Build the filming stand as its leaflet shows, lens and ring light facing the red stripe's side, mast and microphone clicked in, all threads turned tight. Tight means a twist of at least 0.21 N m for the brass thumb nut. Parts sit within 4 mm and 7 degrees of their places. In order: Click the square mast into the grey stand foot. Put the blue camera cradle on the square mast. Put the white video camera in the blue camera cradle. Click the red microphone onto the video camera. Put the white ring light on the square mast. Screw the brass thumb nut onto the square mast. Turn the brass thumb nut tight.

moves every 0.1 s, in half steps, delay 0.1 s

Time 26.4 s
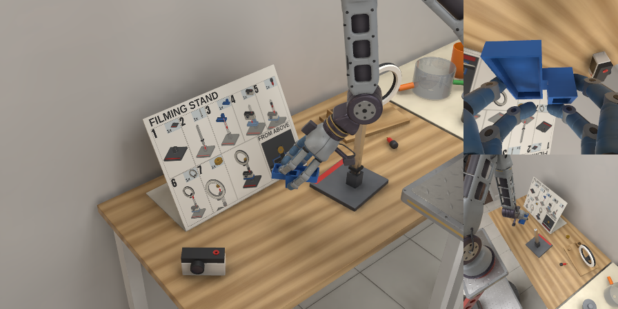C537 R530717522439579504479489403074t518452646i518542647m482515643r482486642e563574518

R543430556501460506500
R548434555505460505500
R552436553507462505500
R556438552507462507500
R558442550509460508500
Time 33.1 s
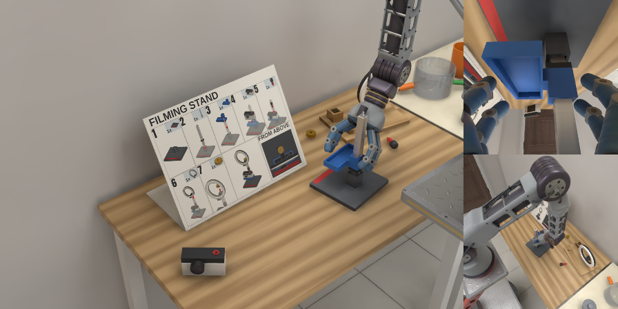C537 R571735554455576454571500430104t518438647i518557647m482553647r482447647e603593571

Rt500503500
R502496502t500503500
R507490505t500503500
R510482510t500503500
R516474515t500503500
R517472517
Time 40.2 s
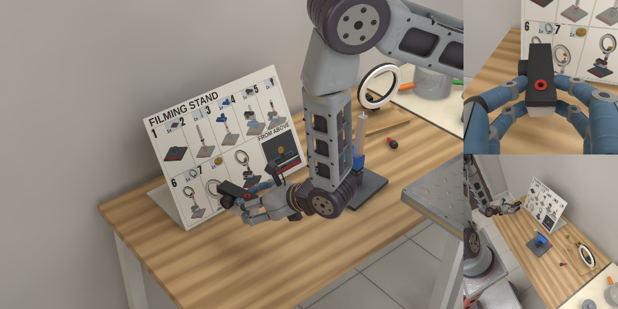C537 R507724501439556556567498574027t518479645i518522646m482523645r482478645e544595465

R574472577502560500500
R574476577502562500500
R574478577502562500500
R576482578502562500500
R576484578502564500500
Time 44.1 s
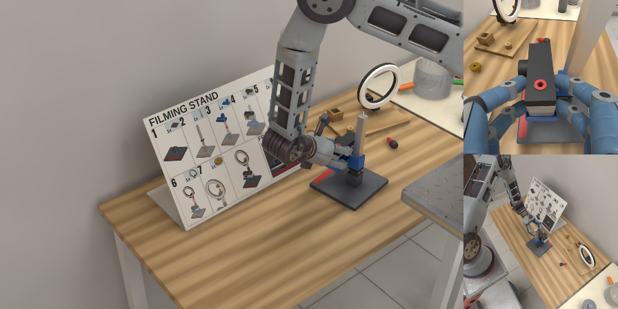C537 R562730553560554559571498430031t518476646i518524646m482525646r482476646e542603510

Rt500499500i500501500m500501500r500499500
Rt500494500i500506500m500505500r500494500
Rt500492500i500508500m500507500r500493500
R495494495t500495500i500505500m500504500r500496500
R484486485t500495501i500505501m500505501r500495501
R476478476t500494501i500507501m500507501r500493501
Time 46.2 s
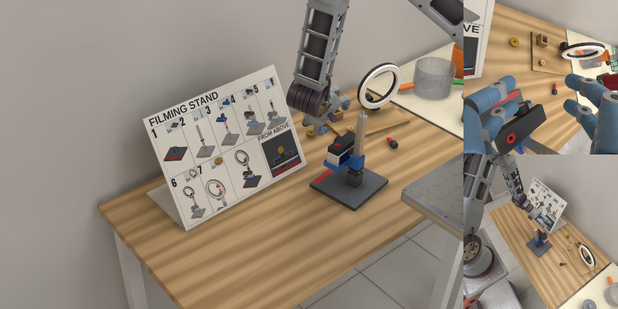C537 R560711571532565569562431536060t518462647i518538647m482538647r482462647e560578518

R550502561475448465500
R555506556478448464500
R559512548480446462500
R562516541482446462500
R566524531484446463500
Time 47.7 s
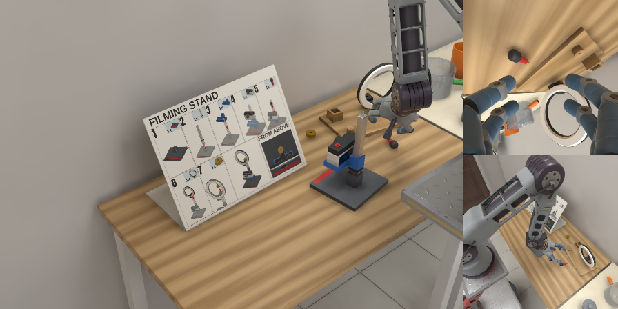C537 R608735591500573568405479523060t518462647i518538647m482538647r482462647e600599572

R531550499503444470500
R521544506502454476500
R512534514503470484500
R504524513501484492500
R501512506
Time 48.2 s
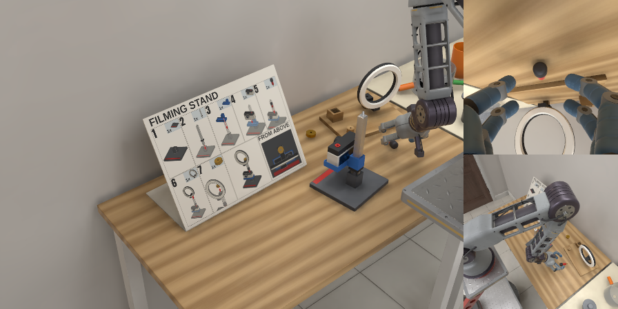C537 R614745592489573567401501484060t518462647i518538647m482538647r482462647e612610581

hold
hold
hold
R496512510500498500500t500504500i500496500m500496500r500504500
R492526521t500507500i500493500m500493500r500507500
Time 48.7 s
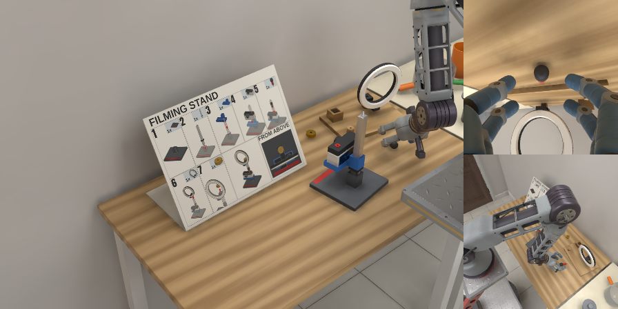C537 R614747593488573567402502481060t518462647i518538647m482538647r482462647e613611582

R494528523t500510500i500490500m500490500r500510500
R495522517t500511500i500489500m500489500r500511500
R498512510t500511500i500488500m500488500r500512500
R499504504t500512500i500488500m500488500r500512500
Rt500511500i500488500m500488500r500512500
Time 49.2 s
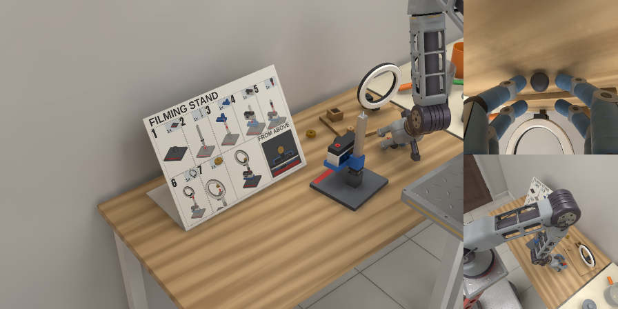C537 R613753598488573567402502480031t518477647i518524647m482524647r482476647e613616583

Rt500511500i500488500m500488500r500512500
Rt500507498i500490497m500491497r500510497
Rt500514493i500477489m500481491r500519490
R500498500t500522488i500467481m500474484r500526484
R498482500500498498500t500522488
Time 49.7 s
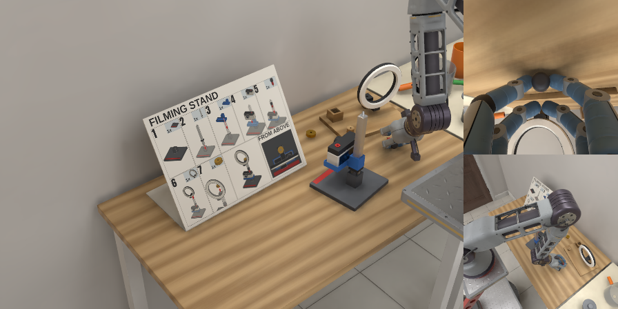C537 R613753598488573567402502480016t518484647i518516647m482506643r482494642e613616583

R496460499499492496500t500523487i500467481m500480488r500520488
R487440496494478489500
R477426492489464482500t500523488
R462414485485450479500
R450410481482442477500
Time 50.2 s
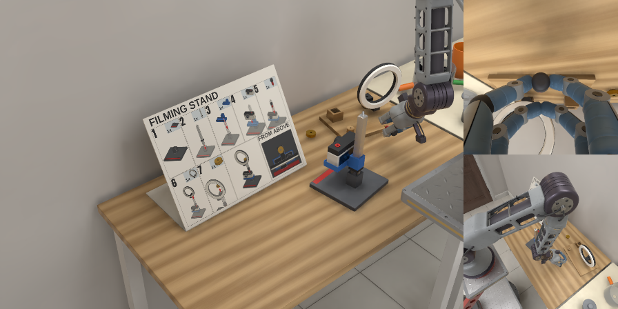C537 R607736596481580557411511455015t518485646i518516646m482505642r482495642e615592574

R439414476482440475500
R434420471482438473500
R432426468482438473500
R432432468484442473500
R438444469488450474500
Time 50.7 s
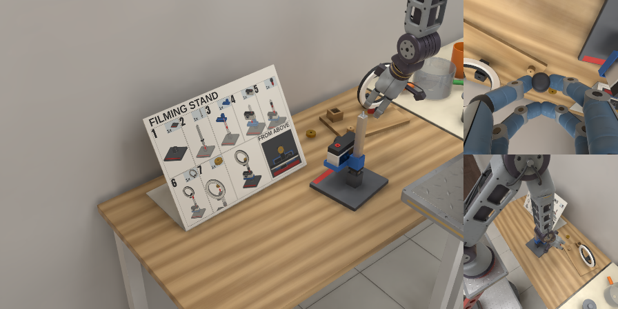C537 R590715587478592532453518413015t518485646i518516646m482505642r482495642e610564550

R444456470492456476500
R452466474495462479500
R456470474497466479500
R456474472497470479500
R458478471499470480500
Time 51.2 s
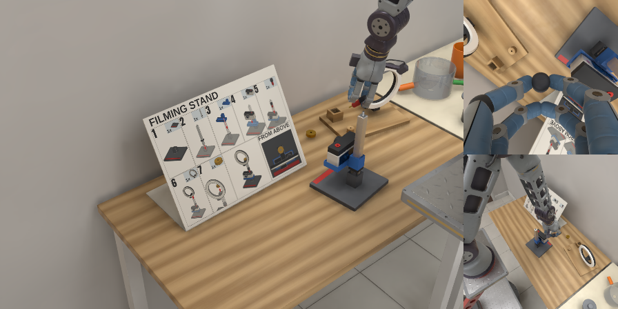C537 R578705580487597522488520403015t518485646i518516646m482505642r482495642e604557538

R459478469502468478500
R455478464502466474500
R450480457505460470500
R449482451508454465500
R451490443511450461500
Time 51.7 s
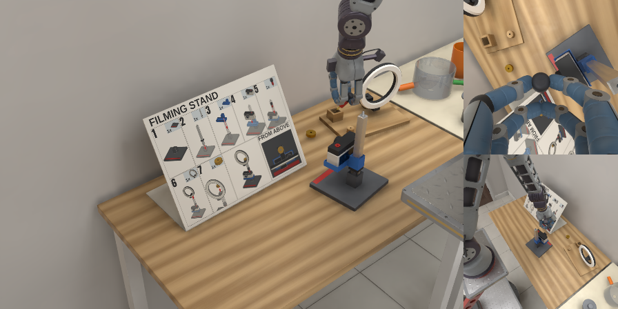C537 R566700570504597523527521406015t518485646i518516646m482505642r482495642e595554527

R456500438511450459500
R470512438511448459500
R483524442511448459500
R498540451509450457500
R511552461509456459500
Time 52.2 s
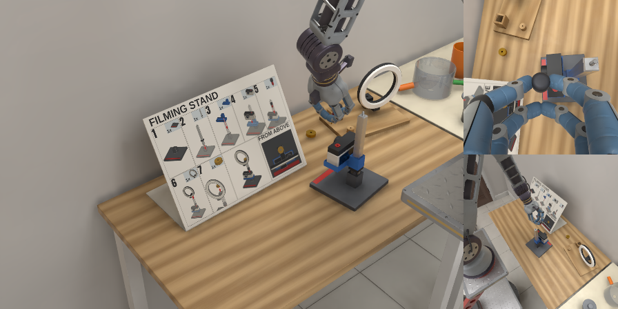C537 R558702555525588541574510433015t518485646i518516646m482505642r482495642e578559513

R516552476505468470500
R512542488503480482500
R507524495501490492500
hold
hold
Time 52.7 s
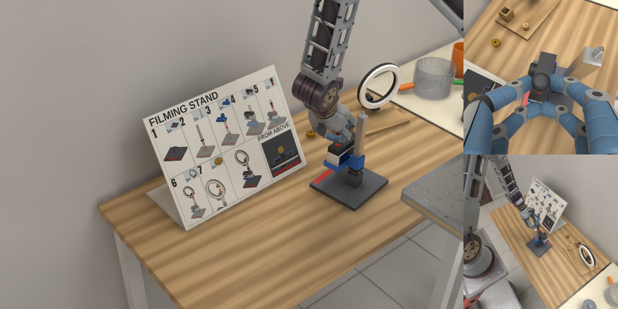C537 R561712550532580551587496451015t518485646i518516646m482505642r482495642e563570510

hold
R500502502500500502500
R500504502497500504500
R500506502495500503500
R498508500497500504500
R498510500497502504500t501522489i500466480
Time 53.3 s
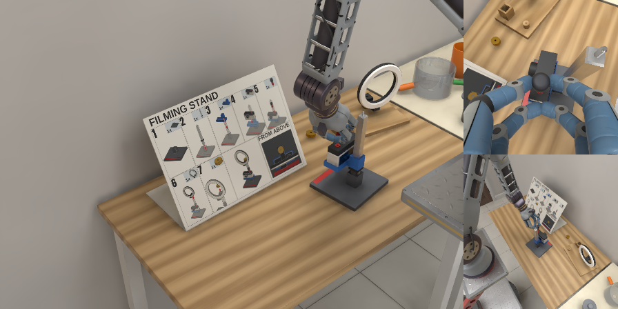C537 R561713550531582549587496451015t518485646i518516646m482505642r482495642e564570511

R500510500497500504500
R500510502
R500510500
R500510500
R500510500
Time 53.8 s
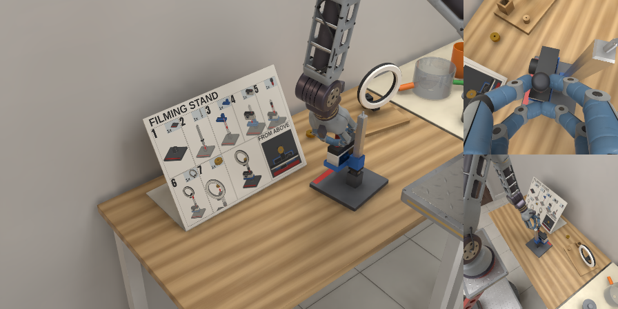C537 R561716550529583548587498451015t519485646i518516646m482505642r482495642e563571512

R500512500
R500510500
hold
hold
R500506500
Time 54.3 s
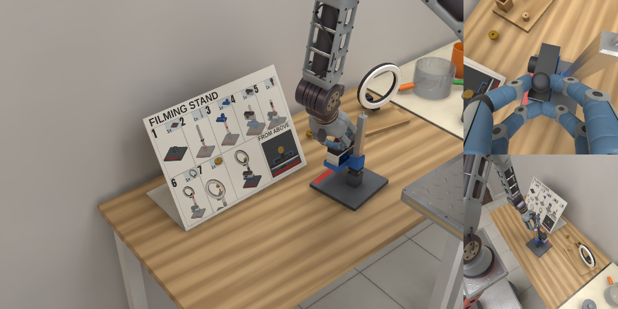C537 R561718550529583548587498451015t519485646i518516646m482505642r482495642e561573513

R500512500
R500516500
R500518500
R502520500t499523488i500467482
R502520500
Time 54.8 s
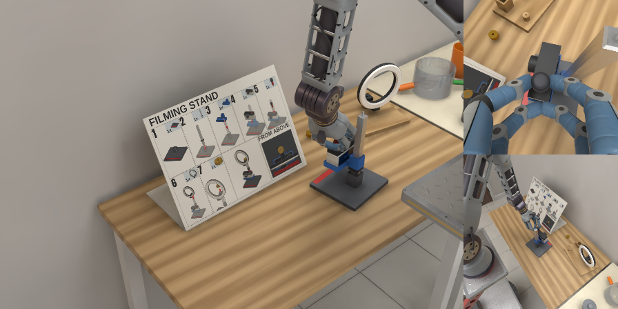C537 R561719550529582549587498451015t520485645i518516645m482505642r482495642e560575512

R502520500
hold
R502512500
R502506500
R504504501
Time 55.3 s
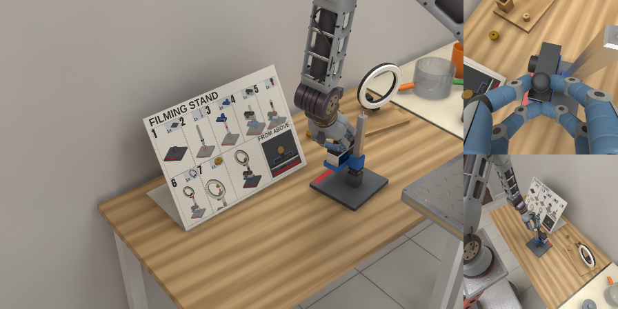C537 R561719550529582549587498452015t519485645i518516645m482505642r482495642e560575512

R504502501
R502502500
hold
hold
R502502500t500512496i500482494m500489495r500511495
R500500500t500499500i500499500m500499500r500501500
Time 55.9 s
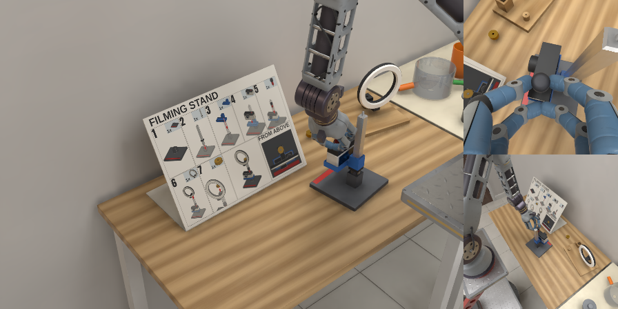C537 R561719550529583548587498451015t519485645i518516645m482505642r482495642e561574513

Ri500501500m500501500r500499500
hold
Rt500500499m500500499r500500499
Ri500501500m500501500r500499500
Rt500496500i500504500m500505500r500495500
Rt500490501i500509501m500513503r500486503
Rt500493501i500505501m500511503r500488503
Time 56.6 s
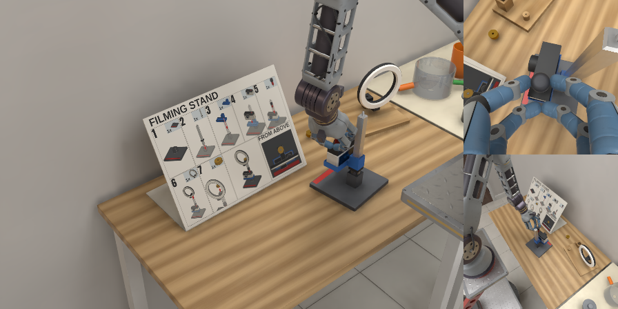C537 R561719550529583548587498451022t519481645i518519645m482509642r482492642e561574513

R499492496i500504501m500511503r500489503
R494478487t500496501i500505500m500510502r500490502
R489468480t500493500i500508500m500512501r500489501
R486464477t500490501i500510500m500513501r500487501
R482460489502506500500t500493500
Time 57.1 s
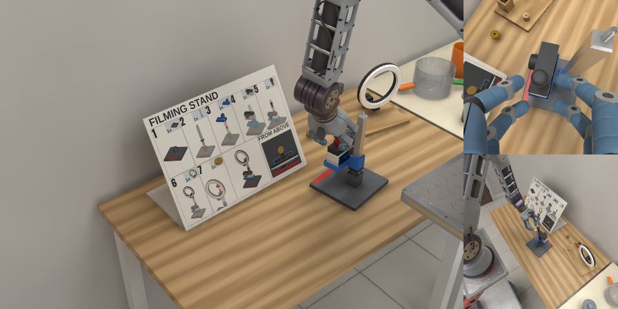C537 R559714547529583548587498451044t519470646i518530646m482527646r482473646e564569508

R477454506506512499500t500497500i500504500
R481452539511518498500r500497500
R490454573511524494500
R504466598511526494500m500501500
R518478607509524493500
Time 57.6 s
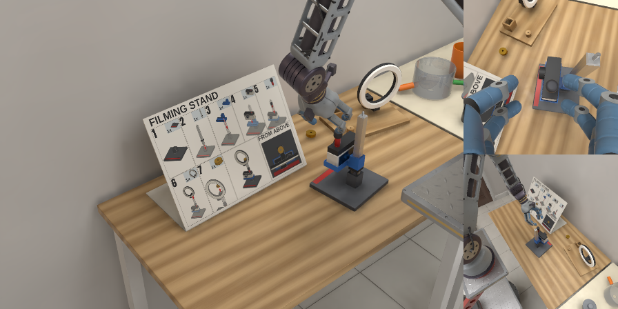C537 R555702555537579549580500440054t519465646i518535646m482534647r482465646e568566510

R528490610509522493500
R534498609509520493500
R539502608509520493500
R541506606509520495500
R543510605509518495500
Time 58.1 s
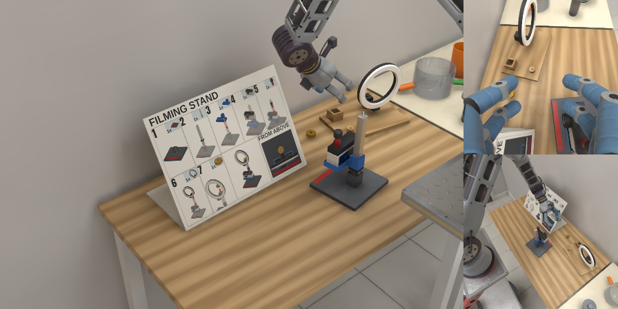C537 R563699584551573545566501424054t519465646i518535646m482535647r482465646e571572528

R547514603509518495500
R552522600509518495500
R557530595509516495500
R561538585507516495500
R563542573505514495500
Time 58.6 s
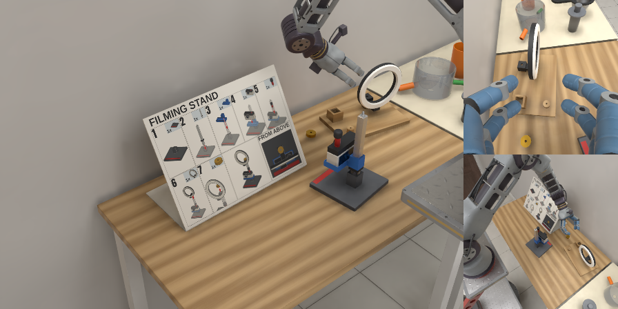C537 R579705615563567539550504413054t519465646i518535646m482535647r482465646e577587551

R553540556505510497500
R541534535504506499500
R525524518
hold
hold
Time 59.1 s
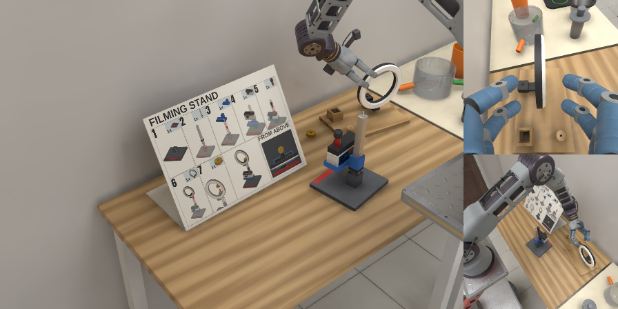C537 R591714626567564536543505410054t519465646i518535646m482535647r482465646e580595559

hold
hold
R511512508t500502500i500498500m500498500r500502500
R524524514t500505500i500495500m500494500r500505500
R526526515t500509500i500491500m500491500r500509500
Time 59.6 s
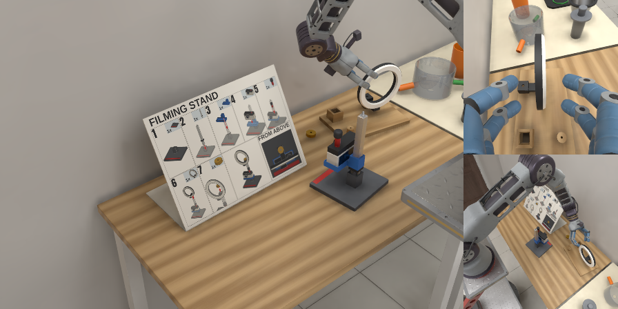C537 R592715626567564537544506410054t519465646i518535646m482535647r482465646e581596560

R521520510t500511500i500489500m500489500r500511500
R511512506t500511500i500488500m500488500r500512500
Rt500511500i500488500m500488500r500512500
Rt500511500i500488500m500488500r500512500
Rt500503500i500496499m500495499r500504499
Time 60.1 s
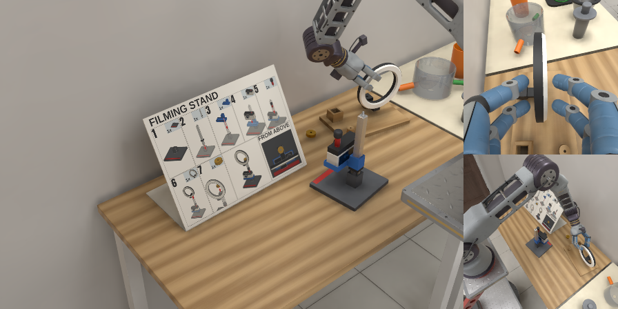C537 R596719629567564537544506410025t519480647i518521647m482520647r482479647e582599563

Rt500513495i500481492m500480492r500519492
Rt500503499i500496499m500495498r500504499
R500500500t500515494i500481492m500480491r500520492
Rt500525487i500467481m500466480r500534480
R500498500t500532480i500458471m500457470r500543470
R500482500t500530482i500459473m500459472r500541472
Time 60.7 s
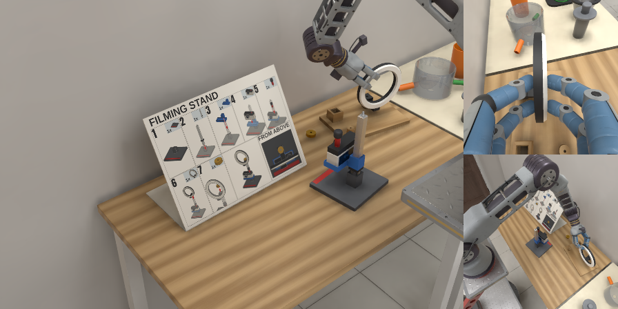C537 R596719629567564537544506410010t519487646i518513645m482513646r482487646e582599563

R498464500500502502500t500528483i500461474m500460473r500539474
R498454498500508502500i500461475m500461474r500538475
R499452496502516502500t499527484i500462475
R496442487505530505500
R493432479507544505500
